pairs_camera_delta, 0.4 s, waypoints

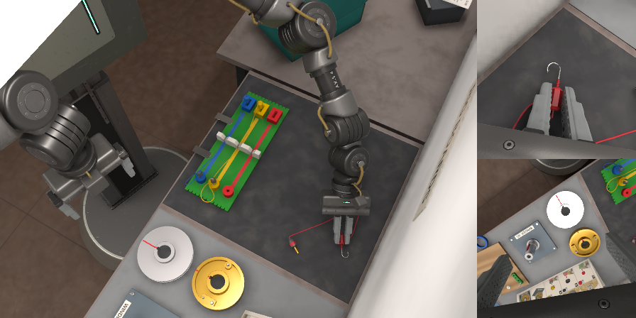R -244 57 846, 5 44 90, 75 -61 26, 110. L 254 194 1169, 0 95 33, -100 -2 6, 13. Base. Camera 1166, -5 -44 -90

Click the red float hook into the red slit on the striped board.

R: position x=+0 y=+0 z=+0 | L: position x=-13 y=-53 z=-49 rotation rx=+5.0 ry=-7.8 rz=+1.2 grip=-13 | base forward=+0 left=+0 turn_left=+0.0
